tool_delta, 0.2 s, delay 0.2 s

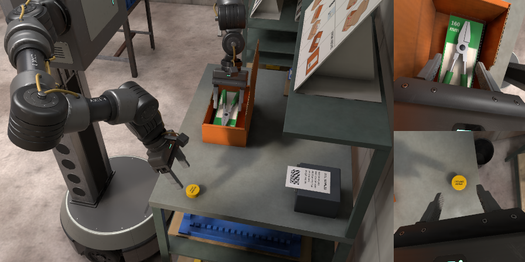R -78 830 731, 41 91 -9, -21 0 -98, 68. L 68 837 1036, -10 92 -38, -97 -1 23, 71. Base. Camera 1725, -3 67 74, 100 4 0

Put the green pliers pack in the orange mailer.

R500500500 L484499537501493499489 B500500500
